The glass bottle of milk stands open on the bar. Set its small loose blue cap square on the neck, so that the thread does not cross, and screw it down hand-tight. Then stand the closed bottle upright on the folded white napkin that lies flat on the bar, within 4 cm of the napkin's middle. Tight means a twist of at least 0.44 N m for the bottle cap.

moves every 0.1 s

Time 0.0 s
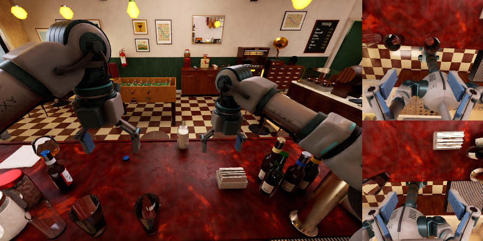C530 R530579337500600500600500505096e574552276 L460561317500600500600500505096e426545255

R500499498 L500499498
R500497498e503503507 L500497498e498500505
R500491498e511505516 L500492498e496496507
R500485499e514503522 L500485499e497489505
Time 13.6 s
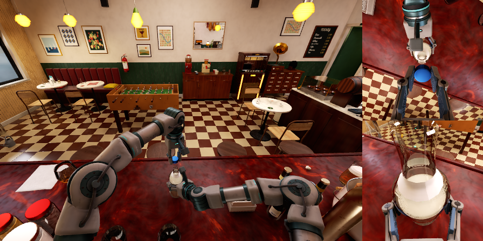C530 R491665372452550572583500556067e590610317 L493624371500600499410500457031e446577305

hold
hold
L499500497501485500500
L499502496501469500500e500503502
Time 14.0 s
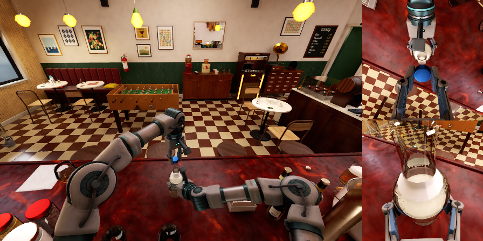C530 R491665372452550572583500556067e590609317 L493625370500600500418500443031e446576304

Re497497501 L500503496500459500500e501505503
L500504497500453500500e502506504
L500504498501451500500e502505503
L500504497501451500500e501506503
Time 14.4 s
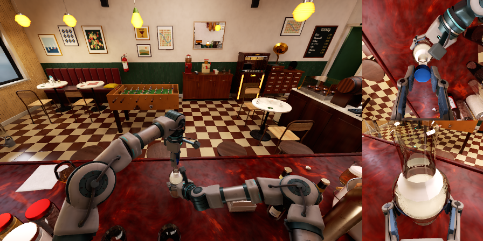C530 R491665372452550572583500556067e590609317 L493627370500600500475500403031e445576304

L500503496500451500500e503504502
L500503496500451500500e507501500
L500503497500456500500e508499499
L500503497500465500500
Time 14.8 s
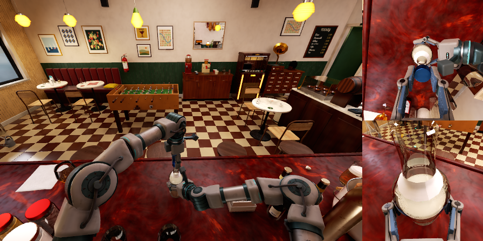C530 R491665372452550572583500556067e590609317 L494629370500600500542500409031e447575304

L499500498501480500500
L498499498500493500500
hold
hold
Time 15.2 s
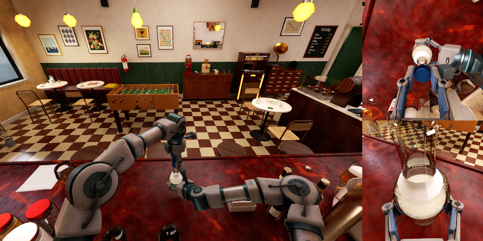C530 R491665372452550572583500555067e590609317 L494630370500600500553500415031e447575303

L498502497
L498506498501500500500
L498507498
L498507498
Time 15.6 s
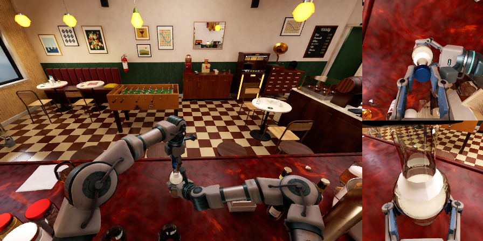C530 R491665373452550572583500556067e590609317 L494633370500600500553500415031e447575303

L498506498
L499505498
L499505497
L499505497
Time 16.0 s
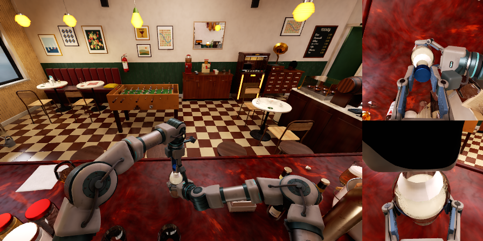C530 R491665372452550572583500556067e590609317 L494636370500600500553500415031e446576304

L499504497
L498503497
hold
hold
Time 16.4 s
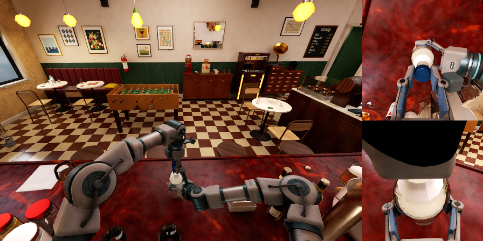C530 R491665372452550572583500556067e590609317 L494637370500600501553500415031e446576304

L499500498
hold
L499501497500502500500
L499501497500513500500
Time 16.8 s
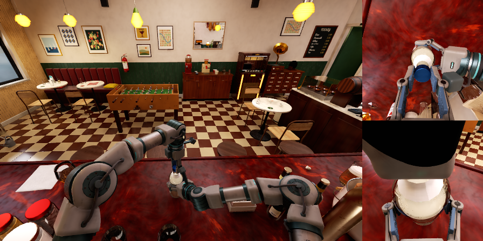C530 R491665373452550572583500555067e590609317 L494637370500600501550501413031e446576304

L498500497499527500500
L498501497499540500500
L498501497500549500500
L498501497500553500500
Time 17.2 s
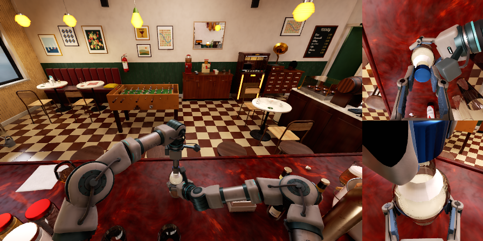C530 R491665373452550572583500555067e590609317 L494637370500600500499500400031e443579306

L498501497499554500500
L498501497499553500500
L498501497500553499500
L498501497500553500500
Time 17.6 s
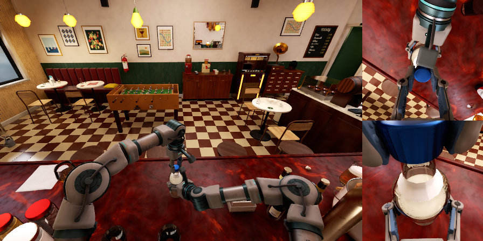C530 R491665373452550572583500555067e590609317 L494637370500600500421500439031e440582309

L497501497500554500500e499511506
L497501498499554500500
L498501498500553500500
L498501498500553500500
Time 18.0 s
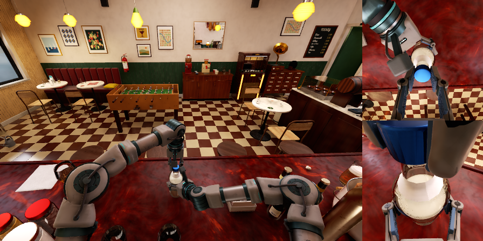C530 R491665373452550572583500555067e590608317 L493637370500600500400500505031e438585310

R499496497 L498502498500554500500
L498501498500554499500
L498501498499554499500
L498501498500554500500e501509505
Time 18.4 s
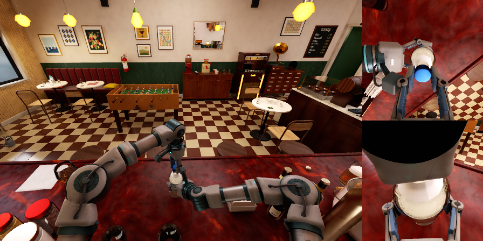C530 R491665372452550572583500555067e590609317 L493637370499600500443500582031e437589312

L499501498500553499500
L499501498500553499500
L499501498500553499500
L499502498499554500500
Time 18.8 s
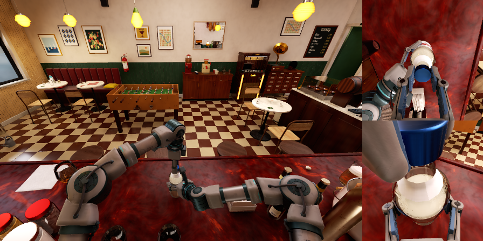C530 R491665372452550572583500555067e590609317 L493637370499600500520500598031e436592313

L499502498499554500500
L500501498500554499500
L500501498499552499500e503507503
L499501498499543499500
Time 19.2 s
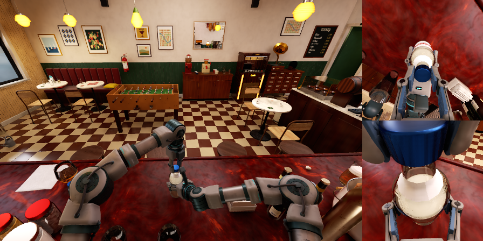C530 R491665373453550573584500554067e589609317 L493637370500600500582500558031e436595315

L499501497500532500500
L499502497500519500500
L499501497500509500500
hold
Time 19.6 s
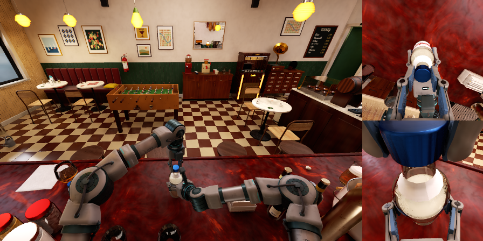C530 R491665373454550573585500553067e589609318 L493637370500600500592500540031e435595315

hold
R499497498500497500529
hold
hold
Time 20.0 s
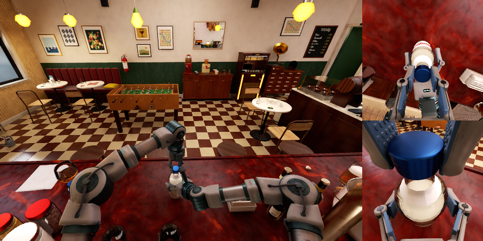C530 R491664373452549573584500555090e590608317 L493639370500600500593500537031e435596315

R500501497
R501500496
R504495490
R508489485 L498494498
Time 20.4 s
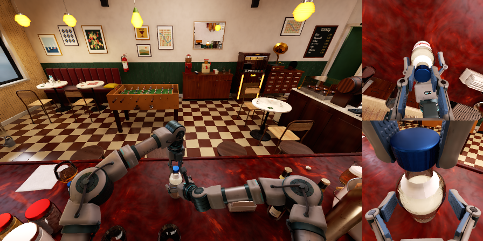C530 R493663370452550572583500556096e591608316 L493639370500600500593500538031e435596315

R512481482500501500500 L495489503
R514473482500503500500 L491482509500499500500
R513467488500505500500 L487473513500496500500
R511463497500507499500e502473489 L483463513500492500500
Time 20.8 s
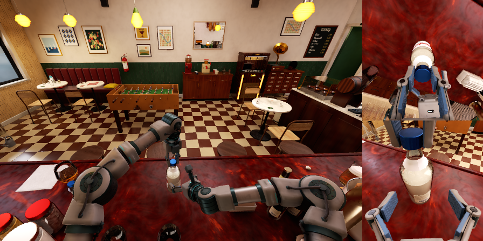C530 R498653365455549574585501552096e597601311 L490632375500600499592500540031e438594315

R510460501500509499500e498471489 L481456505501485500500
R509459502500509500500e499473488 L482453495501478500500
R508459501500509500500 L483453489501474500500
R509459502500509500500 L484455487501473500500
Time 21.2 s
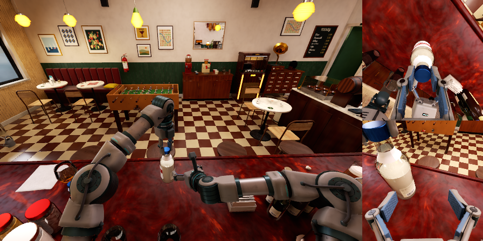C530 R504634367466550580592501539096e597589306 L482611375500600500572500570031e442587311

R510459502500508500500 L482457487500473501500
R510461502500508499500 L480459487500474501500
R508467502500508499500 L477460485500474500500
R505474501500506500500 L472463483500474500500
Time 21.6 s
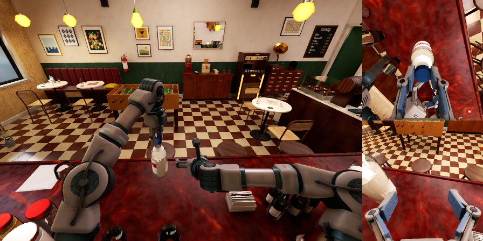C530 R508619368476550583596500528096e596581300 L473594371500600499538501593031e444578306

R502485499 L466466481501474500500
R500494498501501500500 L462470479501474500500
R498498498 L458476478500476500500
L456480479500478500500
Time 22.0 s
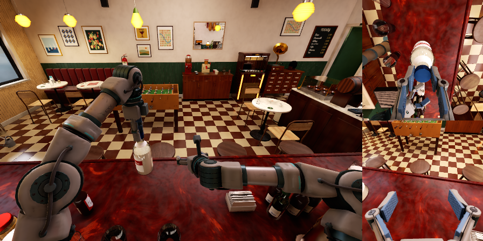C530 R508617369477550584596500526096e596579300 L456583364500600500500500600031e434567297

L455484479500479500500e469488483
L455485478500480500500e471490482
L456485478500481500500e475493483
L459485479500481500500e480493484
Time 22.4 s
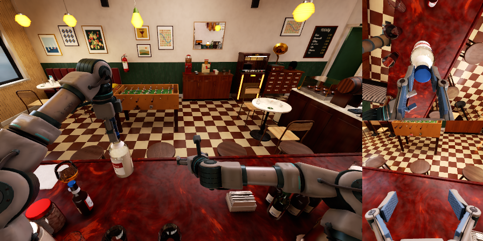C530 R509617369477550584596500526096e597579300 L437578355500600500470500595031e420562287

L466487482499483501500e488495486
L474489486499487501500e495497490
L487492492500494500500e499499496
L498495496e502501501
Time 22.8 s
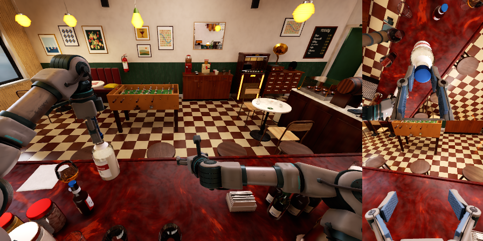C530 R509617369477550584596500526096e598579300 L427576351500600500455500589031e415559282

hold
hold
hold
hold
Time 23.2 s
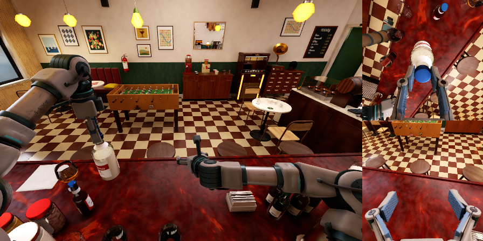C530 R509617369477550584596500526096e597579300 L427576351500600500455500589031e415559281

R502498498 L503496497
R503498498 L505496498
R504499499 L505497498
R503499499
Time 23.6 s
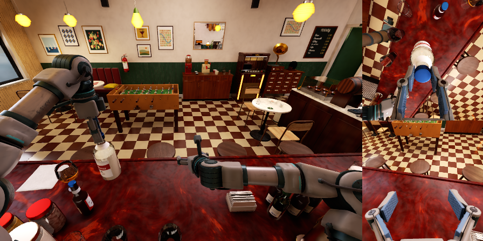C530 R509617369477550584596500526096e598580300 L429576351500600500455500589031e415559282

hold
hold
hold
B499502498
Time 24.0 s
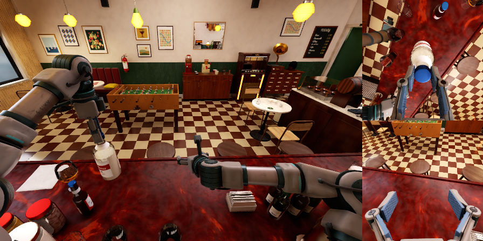C530 R509617369477550584596500526096e598580300 L428576351500600500455500589031e415559281

B496509492
B492518485
B488528477
B485536470
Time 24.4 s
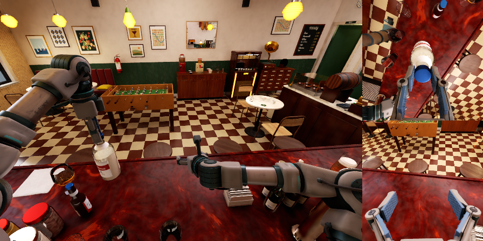C530 R507617369477550583596501526096e593579301 L427575351499600500455500590031e411559280

B482543464
B480549459
L494498497500499500500 B478554454
B476557450
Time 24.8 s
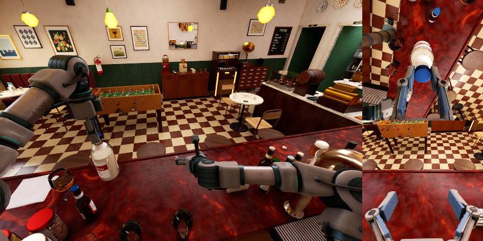C530 R507617369477550584596500526096e596579304 L426575351500600500455500589031e414559281

L501497499 B475560448
B475562447
B476561447
B476560448
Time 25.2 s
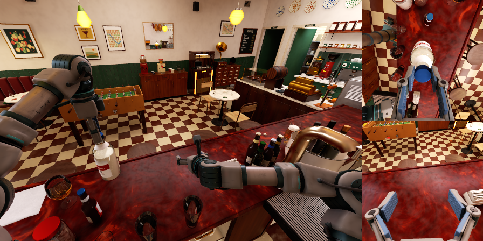C530 R509617369477550584596500526096e598580304 L428575352500600500455500589031e416559282

B477557451
B478553455
B481548460
B483541465
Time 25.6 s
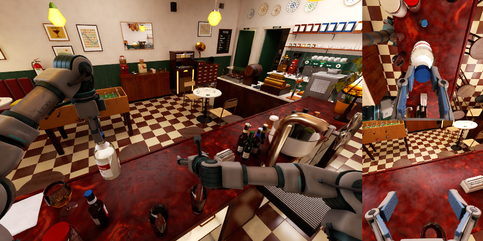C530 R510617369477550584596500526096e600580303 L429576352500600500455500589031e418559283

B486534471
B489525478
B493517485
B496508493
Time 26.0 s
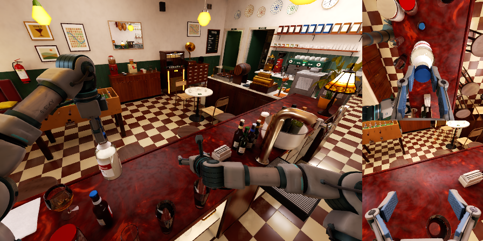C530 R512617369477550584596500526096e603580300 L431576352500600500455500589031e420559283

B497505498
B494511500
B488523500
B482535500
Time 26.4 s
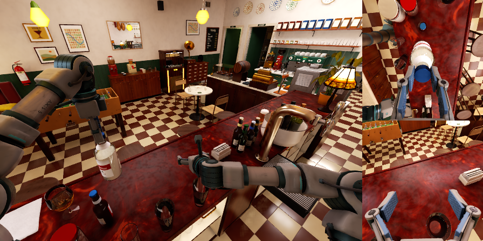C531 R508618368476550583596502526096e594580299 L428575351498600499455500589031e411559281

B477544500
B473551500
B471554500
B470555499
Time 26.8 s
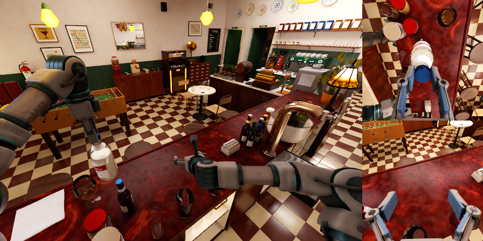C530 R506617369477550584596500526096e596578303 L425575351500600500455500589031e414559283

B470553499
B471549499
B474544500
B479537500
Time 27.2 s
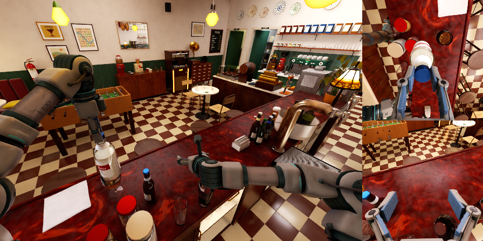C530 R511617369477550584596500526096e603580302 L430576352500600500455500589031e421559284

B483530500
B488521500
B495511500
hold
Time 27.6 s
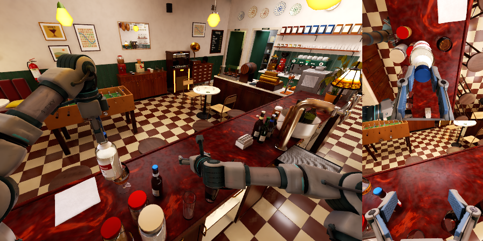C530 R512617370477550584597500526096e604580301 L431576352500600500455500589031e421559284

hold
hold
hold
hold
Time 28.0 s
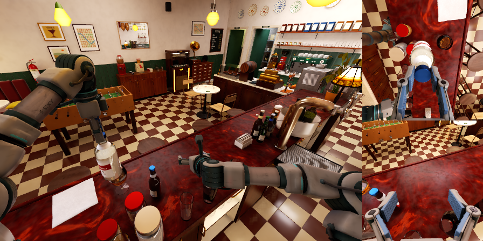C530 R510617369477550584596501526096e598580299 L429575352499600500455500589031e415559282

hold
hold
hold
hold
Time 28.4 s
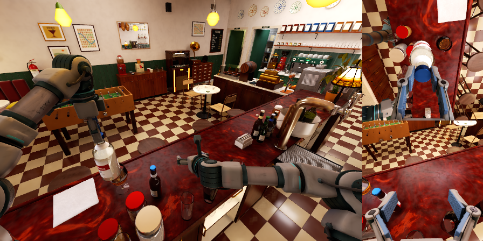C530 R509617369477550584596500526096e598580300 L428576352500600500455500589031e415559282

hold
L503496497
hold
hold
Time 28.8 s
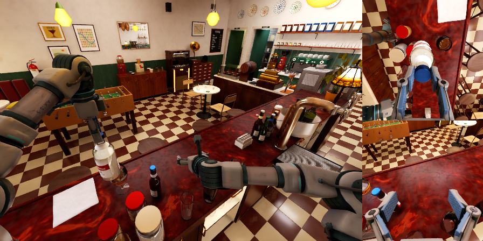C530 R509617369477550584596500526096e598580300 L428576352500600500455500589031e415559282

R501498498
hold
hold
hold
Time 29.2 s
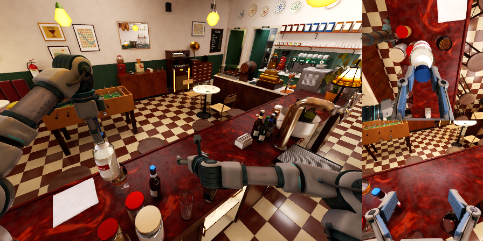C530 R509617369477550584596500526096e598580300 L428576352500600500455500589031e415559282

hold
L492502499500498500500
L480509501500496500500e485511505
L470516503500495500500
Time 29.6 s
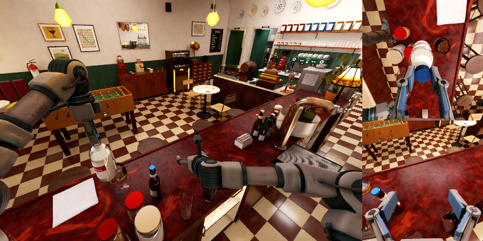C530 R509617369477550584596500526096e597580300 L424578352500600500452500588031e411561282

L464520505500494500500
L461521505500493500500
L462520504500493500500e479517505
L463520505500493500500
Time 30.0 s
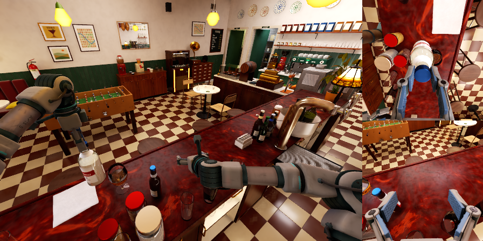C530 R509617369477550584596500526096e598580300 L406590356500600500443500582031e401567282

L464520505500493500500
L465520505500493501500
L466519505501493501500
L465519504501493500500e488520510
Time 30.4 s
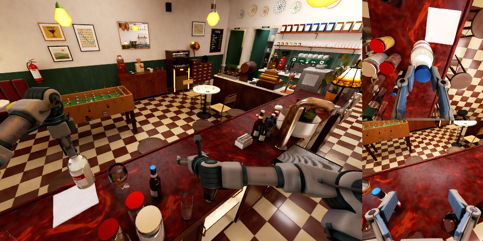C530 R509617369477550584596500526096e598580300 L389601359500600500434500575031e394574283

L465519504500493500500
L465520504500493500500
L466519505500493501500
L466519505500493501500
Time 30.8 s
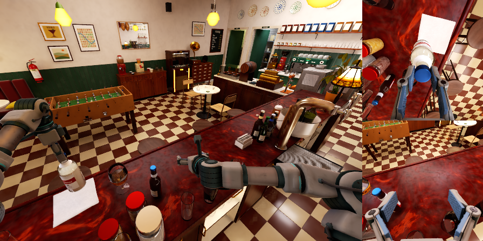C530 R510617369477550584596500526096e599580300 L374610362501600500427501568031e390582288

L467520504500493501500
L469523503501494501500
L473527503501495501500
L481533501500496501500
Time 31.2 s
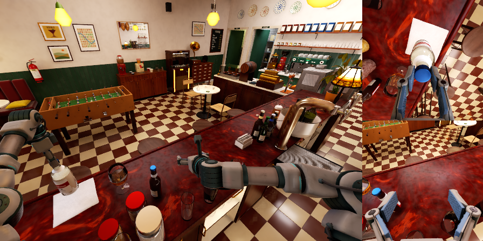C530 R510617369477550584596500526096e599580300 L357624366500600500420500560031e391591294

L490537499e485524499
L498536497500499500500e481521492
L502532496e486515492
L504522496
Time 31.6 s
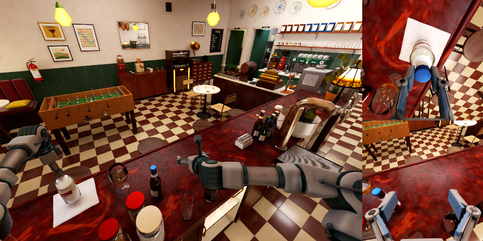C530 R510617369477550584596500526096e599580300 L356642366500600500419500559031e382599290

L504511497
L504505498
L504502497
L503500497
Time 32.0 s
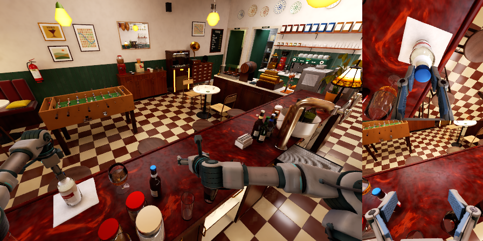C530 R510617369477550584596500526096e599580300 L356645366500600500419500559031e380600289

hold
hold
hold
L502502498500500500526
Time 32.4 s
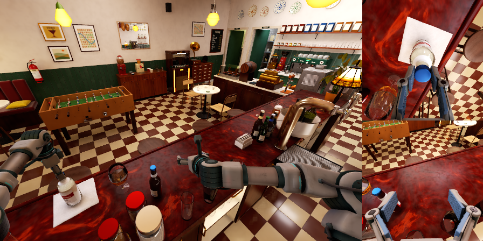C530 R510617369477550584596500526096e598580300 L355645366500600500419500559032e380600290

hold
hold
hold
hold
